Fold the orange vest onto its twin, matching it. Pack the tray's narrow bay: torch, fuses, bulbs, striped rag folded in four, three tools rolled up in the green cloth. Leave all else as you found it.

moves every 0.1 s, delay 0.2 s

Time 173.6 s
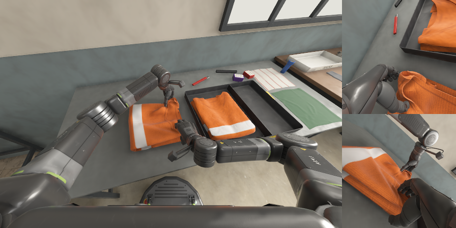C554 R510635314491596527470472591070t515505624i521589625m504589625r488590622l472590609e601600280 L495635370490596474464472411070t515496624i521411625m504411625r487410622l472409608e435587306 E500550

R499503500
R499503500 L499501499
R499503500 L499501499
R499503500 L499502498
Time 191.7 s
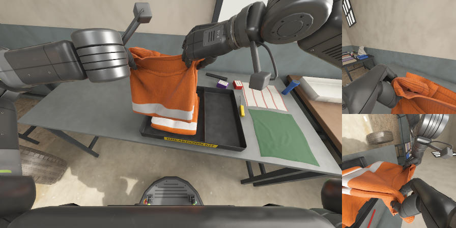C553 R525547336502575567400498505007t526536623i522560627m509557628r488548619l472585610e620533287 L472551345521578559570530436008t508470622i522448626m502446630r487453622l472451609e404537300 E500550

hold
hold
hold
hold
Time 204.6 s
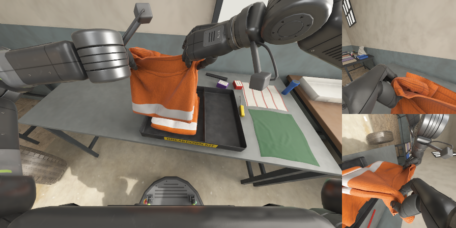C553 R525547336502575567400498505007t526536623i522560627m509557628r488548619l472585610e620533287 L473552344521578559570530436008t508470622i522448626m502446630r487453622l472451609e405537301 E500550

R514507494 L513509493e513485504
R515510494 L514511493500498500500e514483505
R515512494501499500500 L514514493e516487506
R513512495 L512515494e516489505
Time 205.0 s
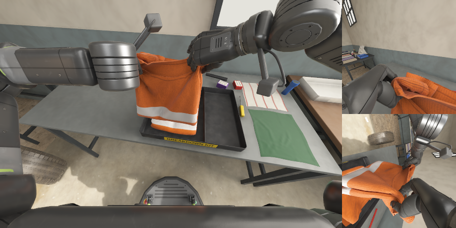C553 R530551335501575566400498504007t526536623i522560627m509557628r488548619l472585610e625536282 L478556342521578559571529436008t508469622i522448626m502446630r487453622l472451609e409532302 E500550

R510516496500499500500 L509518495e512492504
R506517497 L505520496e510492502
R503518498 L502520497e509493501
R501521498 L500522498e507496501
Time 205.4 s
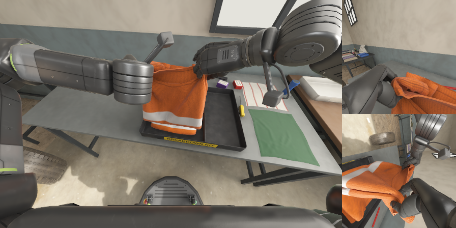C553 R534556333500574567400498503007t526536623i522560627m509557628r488548619l472585610e628539278 L482561341520578559572530437008t508469622i522448626m502446630r487453622l472451609e413529304 E500550

R500521498 L499520499e506501502
R500520499 L499519499e505505503
R501520501 L500520500
R501519503 L500519503499500501500
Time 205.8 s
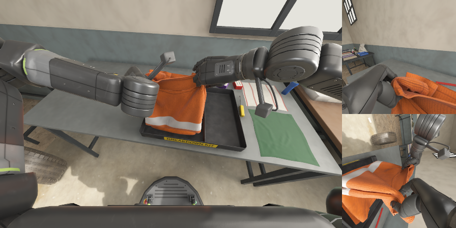C553 R535565333500574567400498503007t526536623i522560627m509557628r488548619l472585610e630543276 L483570340520578559572529437008t508469622i522448626m502446630r487453622l472451609e415527305 E500550

R502515509499499501500 L501515509498500500500
R503512514498498501500 L502511515498500500500
R504509518498498502500 L502509518497501500500
R504508520498499502500 L502508519496501500500
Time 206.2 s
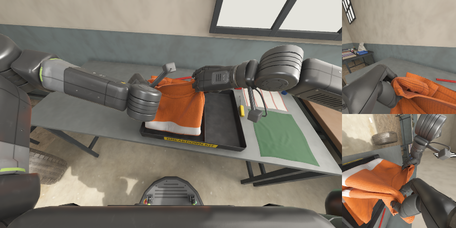C553 R536572336499575566400497502007t526536623i522560627m509557628r488548619l472585610e630547276 L483578343520579558572528436008t508469622i522448626m502446630r487453622l472451609e417531306 E500550

R504507520498499502500 L502507519496501499500
R503507519497498502500 L502507519496501499500e500501501
R503508518497498502500e498504504 L502507519496501499500e500502501
R503510517497499503500 L502508518495501499500e501510502
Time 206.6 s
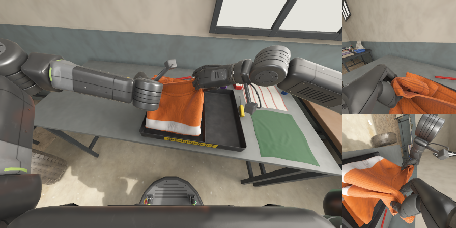C553 R537576344496577563400495500007t526536623i522560627m509557628r488548619l472585610e630549277 L485582351521582553571524434008t508470622i522448626m502446629r487453622l472451609e416534307 E500550

R503510516497499503500 L502509516494501499500
R503512516496499503500 L502511516494501499500
R503511516496498503500 L502511516494502499500
R503513516495498503500 L502511515493502499500
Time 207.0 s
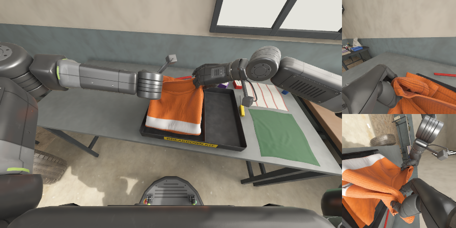C553 R539581351492580559400491499007t526536623i522560627m509557628r488548619l472585610e628551279 L486586358523586546570518431008t507470623i522449626m502446629r487453622l472451609e417537307 E500550

R503513515495499503500 L502512515492501499500
R503514514495499504500 L502511514492501499500
R503512512495499504500 L501510513493501500500
R502510510496499503500 L500509510494501500500
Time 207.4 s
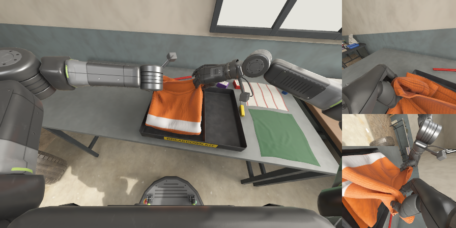C553 R540586357488584553401487498007t526536623i522560627m509557628r488548619l472585610e626554281 L487591363524589538569511429008t507470623i522449626m502446629r487453622l472451609e418539308 E500550

R501507507497499502500 L500507507496501500500
R500505505497499501500 L500504504497501499500
R500502502
L499500500
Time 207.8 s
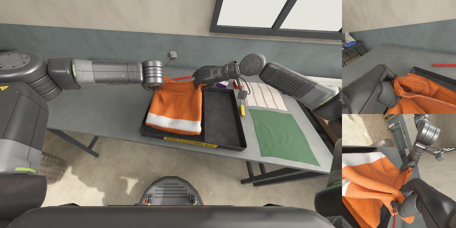C553 R534594362483586548402483496007t526536623i522560627m509557628r488548619l472585610e618561285 L481598368525592531569506428008t507471623i522449626m502447629r487453622l472451609e413545308 E500550

hold
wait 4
R500500501500500501500e499498501 L499500500499500500500
R500502502499500501500 L499501502498500500500
R500504504498499501500 L500503504497501500500
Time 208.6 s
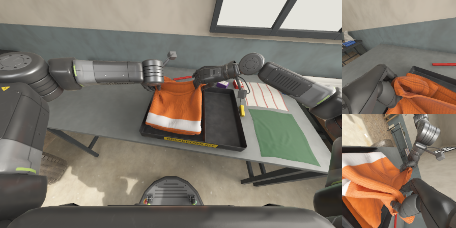C553 R541591361484587547401483497007t526536623i522560627m509557628r488548619l472585610e623558284 L488595368526592530568505427008t507471623i522449626m502447629r487453622l472451609e419542309 E500550

R500506506497499502500 L500505506496501500500
R501508509496499502500 L500507508494501500500
R501510510495499503500 L501509509493501500500e508501503
R501511510495499503500 L501509510493501500500
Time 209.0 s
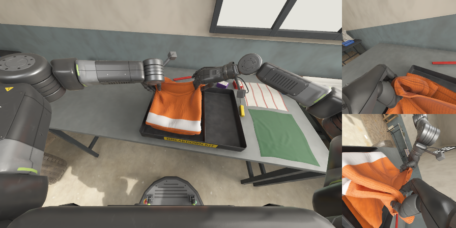C553 R541594364482588544402481497007t526536623i522560627m509557628r488548619l472585610e622559286 L488598370525593525568502426008t507471623i522450626m502447629r487453622l472451609e421543310 E500550

R501511510495499503500 L501509510493500500500
R502511509494500503500 L500510509492500499500
R502512509494500504500 L500511508492501499500
R502513509494499504500 L500512508492501499500
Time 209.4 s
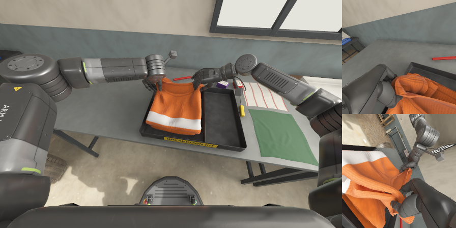C553 R542598367478590538403478497007t526536623i522560627m509557628r488548619l472585610e619562289 L489602373525595517567495426008t507471623i522450626m502447629r487453622l472451609e424544311 E500550

R501513509494499504500 L500512509492501500500
R501513508494499504500 L500512508491501500500
R501513508494499504500 L500512507491501499500
R501513507494499504500 L500512507491501499500
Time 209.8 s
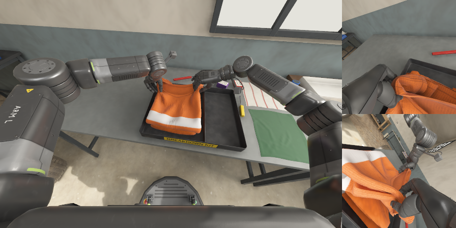C553 R543605372473592529404472499007t526536623i522560627m509557628r488548619l472585610e613567293 L490607377526596505566486427008t507472623i522451625m502447628r487453622l472451609e429548312 E500550

R501513507493499505500 L500513507491501499500t513455477
R501514506493500505500 L500513507490500499500
R501514506494500505500 L500513506490500498500
R501514506494500505500 L500513505490500498500
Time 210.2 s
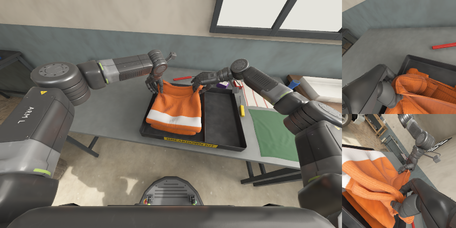C553 R543610374468592521406467500007t526536623i522560627m509557628r488548619l472585610e609570295 L490612379527596493565477428008t507472623i522451625m502448628r487453622l472451609e433550313 E500550

R501513505494500505500 L500513504491500498500
R500512504494500504500 L499511504492500498500m503519489
R500510503495500504500 L499510502493501499500
R499507502497500503500 L499507501495501499500
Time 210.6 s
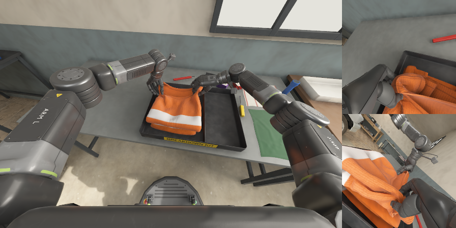C553 R536620378461591511408460503007t526536623i522560627m509557628r488548619l472585610e594578301 L483622382529593480566465433008t506472623i522452625m503448628r487453622l472451609e435559314 E500550

R500505501498500502500 L500506500496500499500
hold
hold
R498501500500500500500
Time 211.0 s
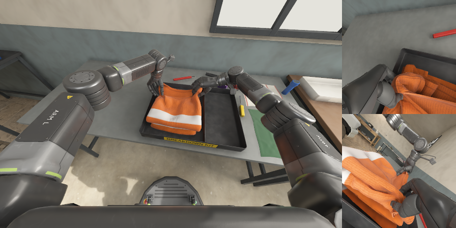C553 R544619378457590508410457505007t526537623i522560627m509557628r488548619l472585610e597575301 L490621383530592474564460435007t507472623i522452625m504448628r487453622l472451609e445557315 E500550

hold
hold
hold
hold
